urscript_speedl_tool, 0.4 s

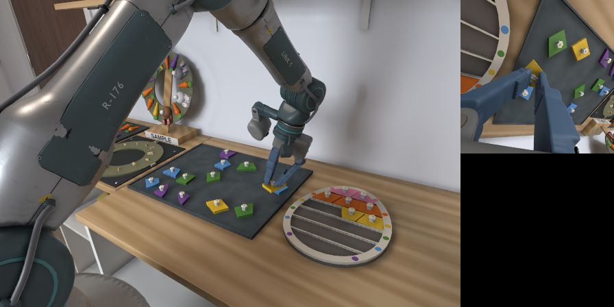R 78 422 706, -28 95 10, -86 -30 42, 12. Base. Camera 496, -3 43 90, 100 7 0

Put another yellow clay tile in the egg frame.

speedl(in_tool([-0.025, -0.177, -0.054, -0.01, -0.40, 1.41]), a=5)
rq_move(231)
set_base([0.000, 0.000, 0.000])
